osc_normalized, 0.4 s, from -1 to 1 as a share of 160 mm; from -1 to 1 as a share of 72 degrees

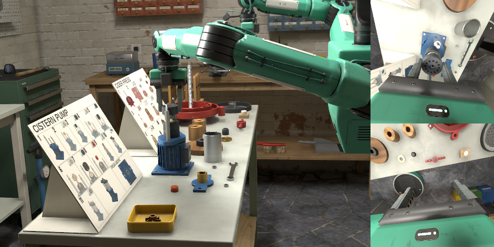R 432 -546 321, 0 0 -100, 0 -100 0, 110. L 642 20 206, 0 1 -100, -100 -1 0, 51. Base. Camera 293 1576 521, 19 -96 -23, -98 -18 -4

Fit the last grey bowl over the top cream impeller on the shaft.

[-0.002, 0.000, 0.001, 0.000, 0.000, 0.000, -1.00, 0.002, -0.001, -0.091, 0.000, 0.000, 0.000, 0.25, 0.000, 0.000, 0.000]
